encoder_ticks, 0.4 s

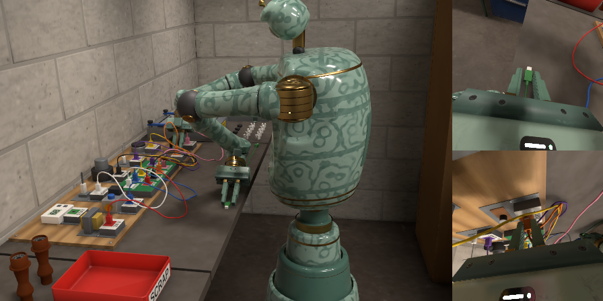R joints 85 47 -97 68 146 -73 -61, 554 -253 60, 2 58 -81, -100 2 -1, 15. L joints 94 -9 -134 108 141 -123 69, 263 151 18, 2 82 -58, 100 -1 2, 23. Torso joints 362. Base. Camera -35 1532 641, 20 -93 -31, -98 -20 -4
3012,2585,943,2827,3709,1213,1354,15,3112,1947,526,3277,3648,653,2831,23,362,0,0,2048

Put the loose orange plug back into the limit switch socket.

3017,2586,937,2837,3697,1212,1371,0,3114,1947,527,3278,3649,653,2831,23,362,0,0,2048
